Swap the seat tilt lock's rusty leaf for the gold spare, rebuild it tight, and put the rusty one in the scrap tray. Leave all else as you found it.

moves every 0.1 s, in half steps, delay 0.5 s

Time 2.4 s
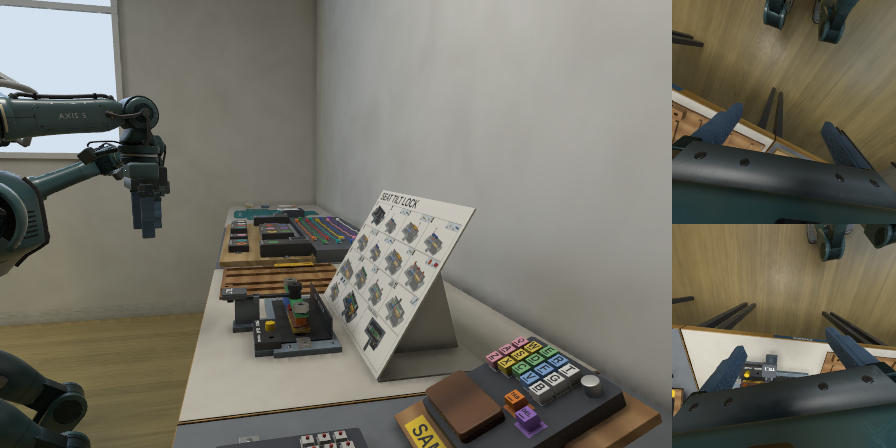C509 R410536449501600500447501585110e353493401 L372547545500600501446499584110e318503596

hold
R500496500 L500496500
R500482500e500482500 L500482500e500482500
R500466500e500464500 L500466500e500464500
R500452500e500454500 L500452500e500454500
R500446500e499452502 L500446500e499452497
R500448500e499452502 L500448500e499454497
R500454500e499456502 L500454500e500456500
R500460500e500460500 L500460500e500460500
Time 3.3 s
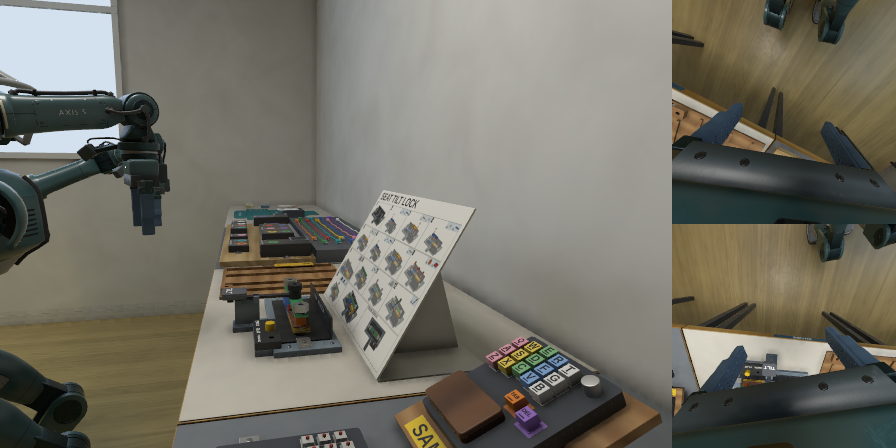C509 R410532449501600500447501585110e353489401 L373543545500600500446499584110e318499596

R500460500e500460500 L500462500e500460500
R500462500e501460498 L500464500e500462500
R500472500e502464496 L500472500e501464503
R500488500e502480496 Le501478503
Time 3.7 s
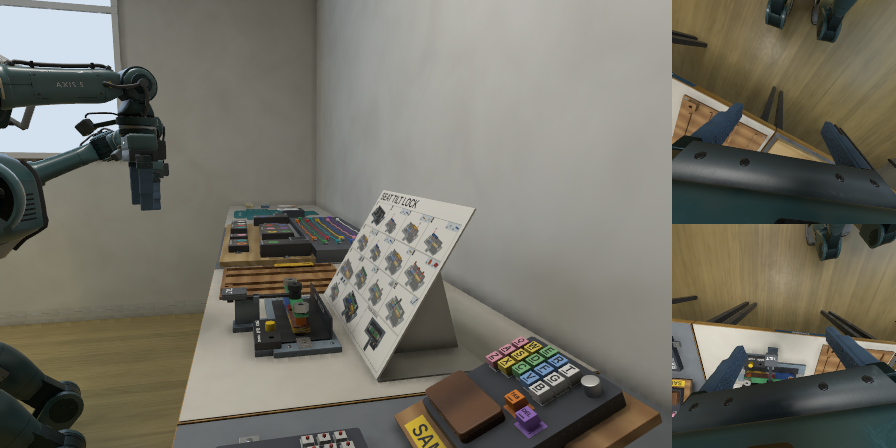C509 R410522449501600500447501585110e353480401 L372532545500600501447499584110e318489596

hold
hold
hold
L500496500
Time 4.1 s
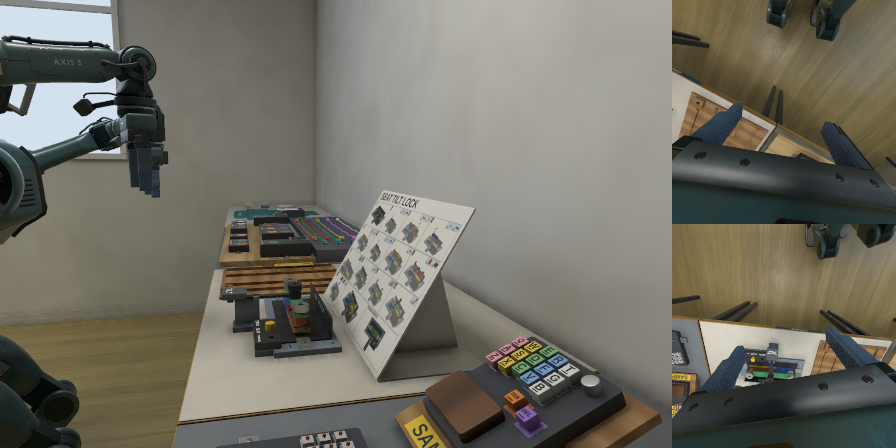C509 R410514449501600500447501585110e353471401 L372525545500600501446499584110e318481596

hold
B503498497
B507494493
B513490488
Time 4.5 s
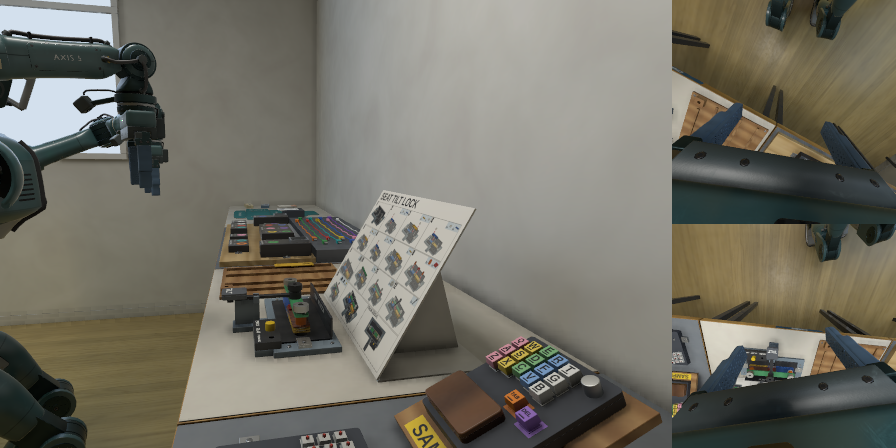C509 R410514449501600500447501585110e353471401 L372525545499600501446499584110e318480596

B518485483
B523481477
B527477472
B531474468
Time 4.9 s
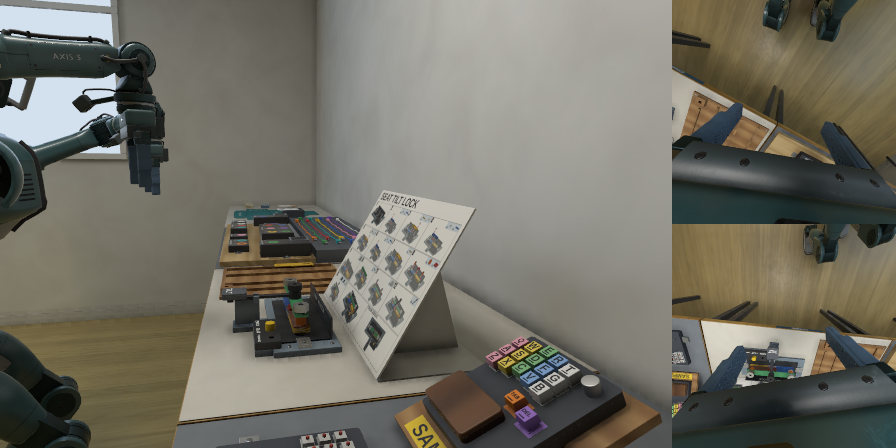C509 R411514448501600500448501585110e354471400 L374524544500600500447499585110e320480596

B535470465
B539467462
B542464458
B544462456
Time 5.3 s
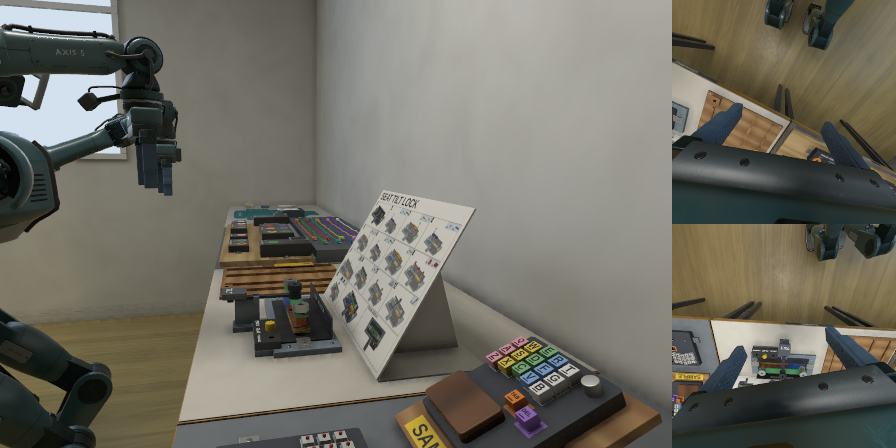C509 R419514438501600499453501588110e359471394 L389524536500600501453499588110e338480591

B546460453
B547460452
B547459451
B548458452
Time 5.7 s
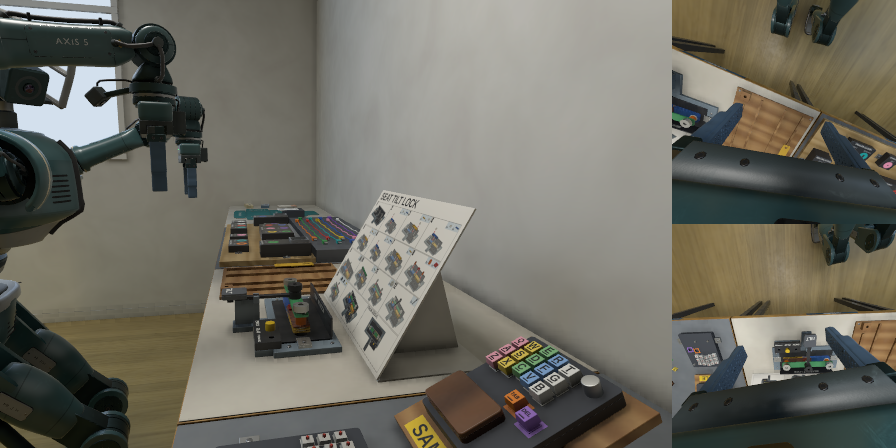C509 R432514419501600499463501593110e368471382 L413524521500600501463499593110e368480581

B548458452
B547459452
B545461453
B543463456
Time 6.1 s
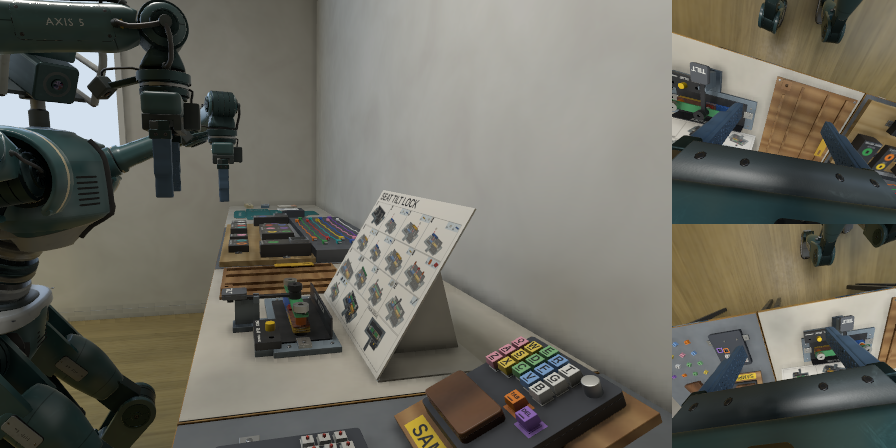C509 R445514394501600499477501597110e376471366 L440524497500600501476499597110e404480563

B541465459
B538468462
B534471465
B531474469
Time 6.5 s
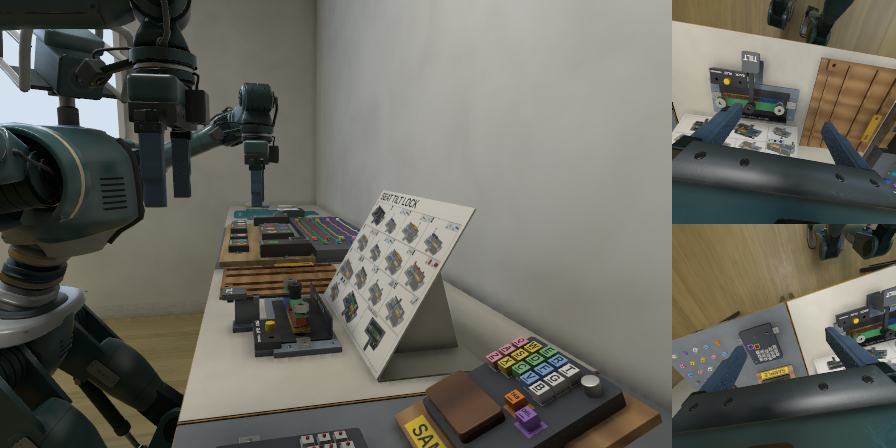C509 R454514367501600499490501600110e382471349 L464524470500600501490499599110e438480540

B527477474
B522482479
L499500502 B517486483
B512491488
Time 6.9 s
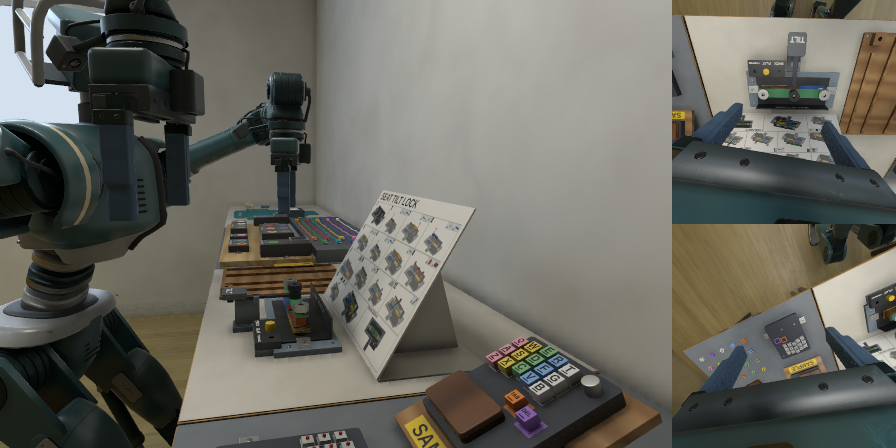C509 R459514344500600499502501600110e385471335 L480524445500600501501499600110e462480518

B507495493
hold
hold
hold
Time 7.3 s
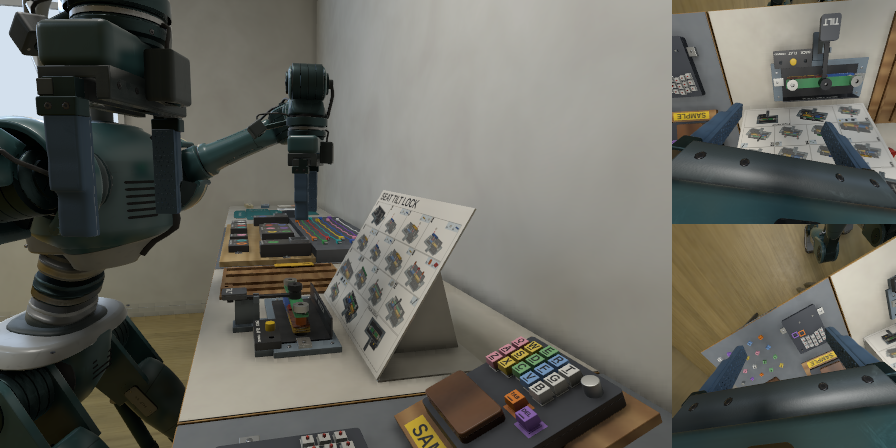C509 R461514330500600499509501600110e386471326 L488524430500600501508499600110e475480504

hold
hold
L496502512500518500460
L491504527500538500460
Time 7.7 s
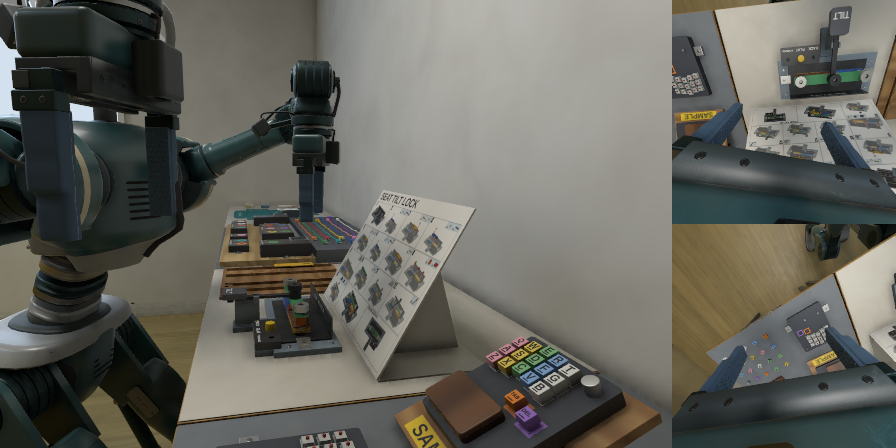C509 R461514328500600499510501600110e386471325 L490524427500600501509499600110e478480501

L484510550500560500460
L476516571500576500460
L470524588500582500460
L467534593500584500467e494534598
L470558583500584500500e492544588
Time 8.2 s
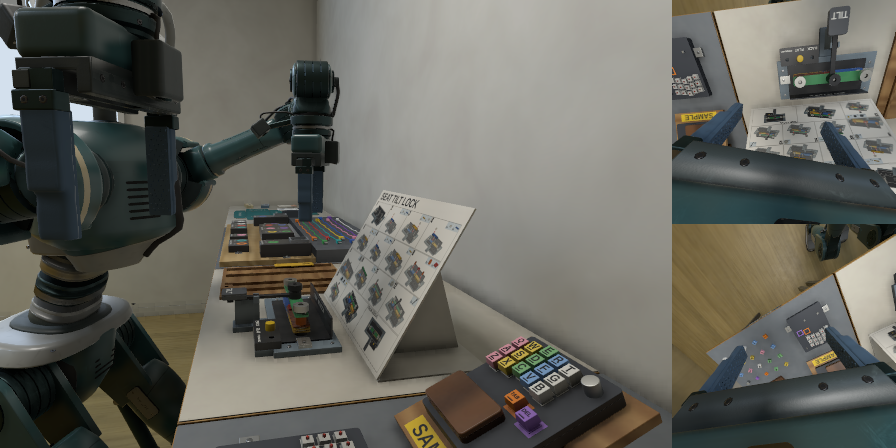C509 R461514328500600499510501600110e386471325 L489525429500600501518499598101e478481504

L475580568500584500500e493556572
L483598547502584501500e498564548
L489602528502580501500
L494592513500564500500
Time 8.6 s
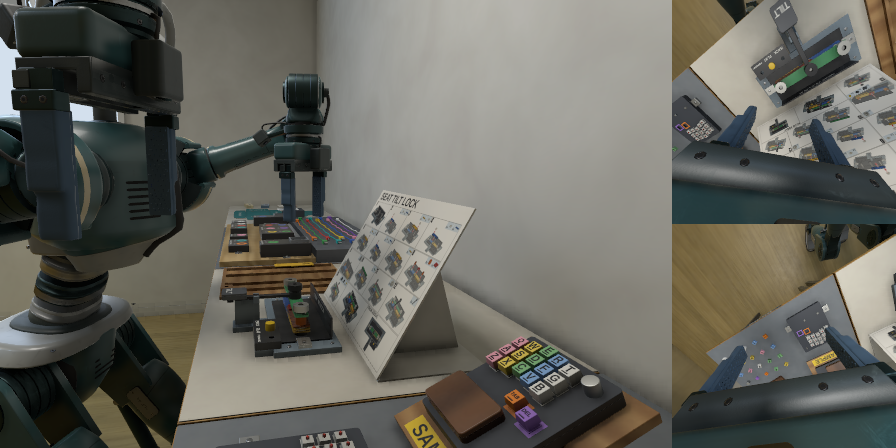C509 R461514328500600499510501600110e386471325 L484529444500600500566500575065e479488522

L497574505500542500500
L499556502500520500500
L499546502
L500536500
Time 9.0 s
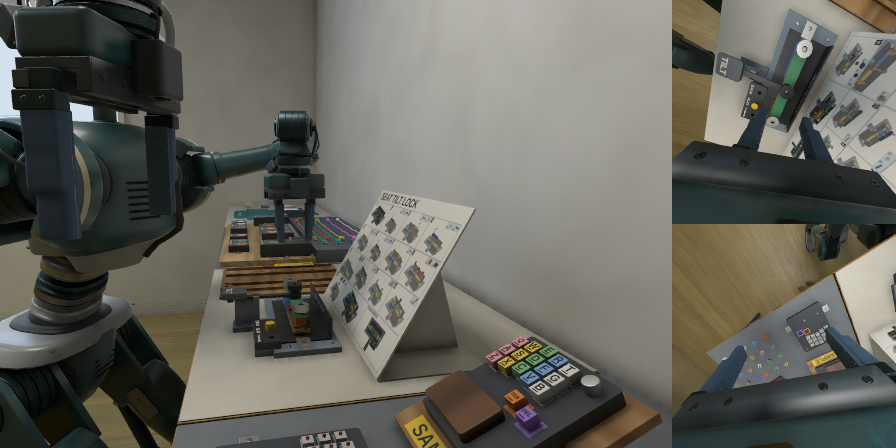C509 R461514328500600499510501600110e386471325 L480546457500600500597500524046e478500533

L500528500500500500460
L500516500500500500460
L498506499500500500460
L496502500500500500500
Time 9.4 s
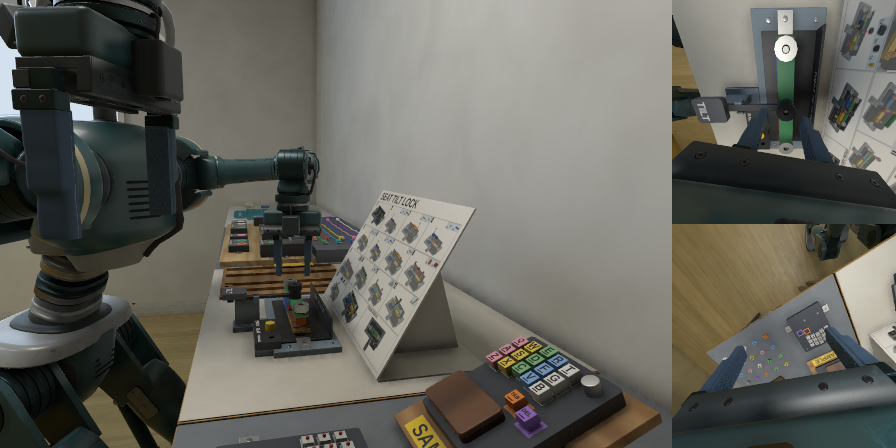C509 R461514328500600499510501600110e386471324 L479561459499600500600501497046e478508534

hold
hold
hold
hold
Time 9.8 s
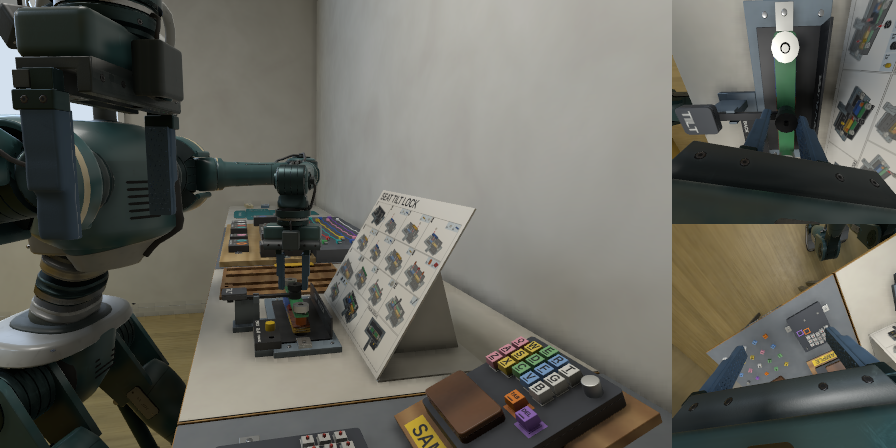C509 R461514328500600499510501600110e386471324 L480566459500600500600500497029e478510534

L494502499499454502500e500494496
L494502499499408502500
L494502499499386502500
L496502500500386504500
L496502498498386504500e500496500
L496502498498384504500
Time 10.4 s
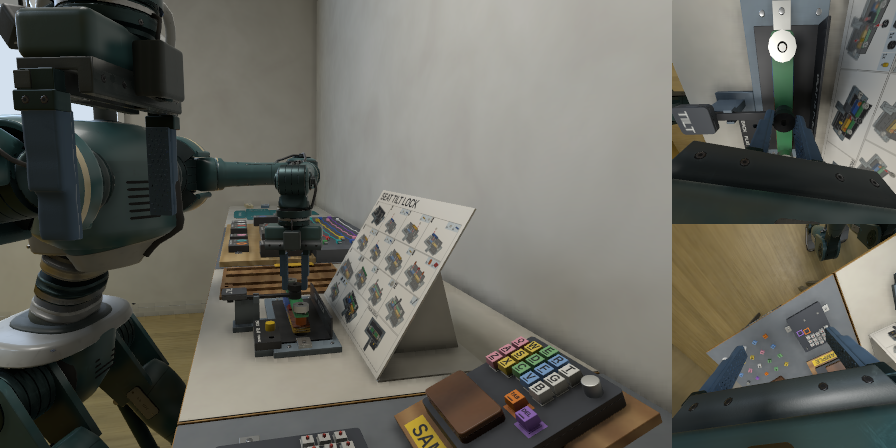C509 R461514328500600499510501600110e386471325 L480566459500600500600500500028e478509535

L498502499498384504500
L498502499498384504500
L498502499497384501500
L499502497497384501500e500500500
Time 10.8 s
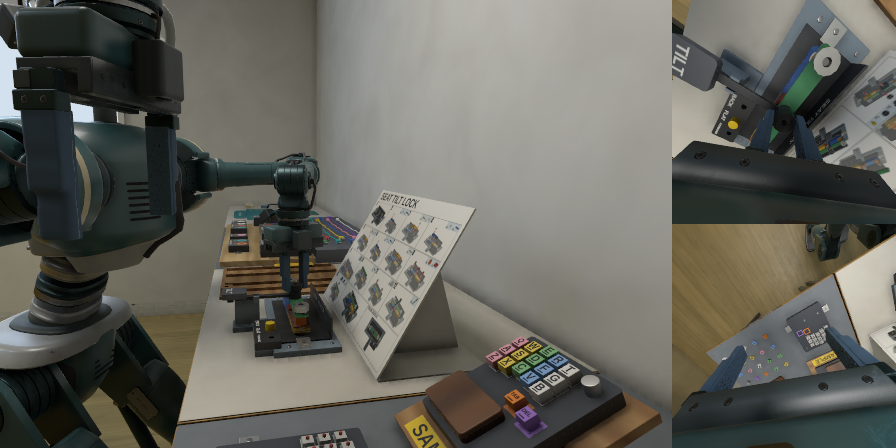C509 R461514328500600499510501600110e386471325 L480566459501600500570499571028e478509534

L501502498497384501500
L501502498497384501500e499498502
L501502498497384501500
L501502498499392502512e500498500
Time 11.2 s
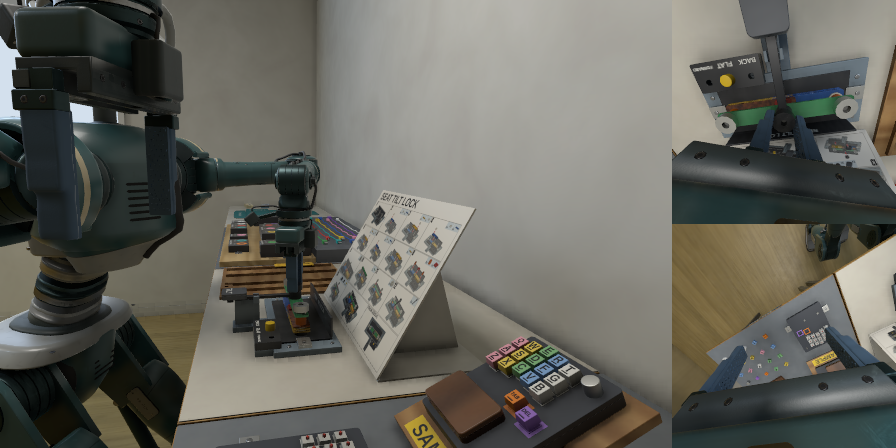C509 R461514328500600499510501600110e386471325 L480566459500600501495499600028e478509534

L501504498499430502500
L501502498500472500500
hold
L500498500498506499500
